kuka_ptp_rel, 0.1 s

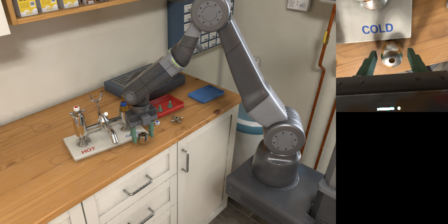R joints -35 41 90 0 50 46, 494 222 27, 0 0 -100, -19 -98 0, 62. Torso joints 484. Camera -264 785 708, 63 -58 -52, -68 -73 -2

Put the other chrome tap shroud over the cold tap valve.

GRIP(21.9)
